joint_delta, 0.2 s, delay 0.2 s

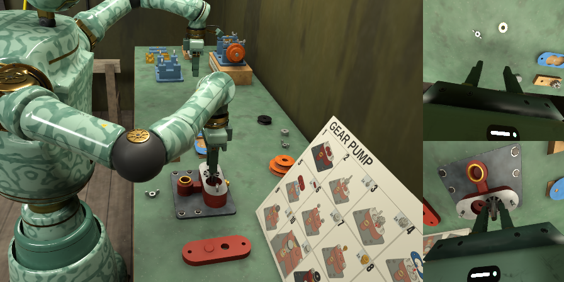R joints 93 35 -82 101 -134 117 19, 504 -150 77, 0 0 -100, -12 99 0, 24. L joints 139 60 -124 107 140 -103 75, 466 332 162, -1 0 -100, 4 -100 0, 46. Torso joints 271. Base. Camera 438 -941 607, 7 86 -50, 100 -5 4

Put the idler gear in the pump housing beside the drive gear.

R547498504499523537485506
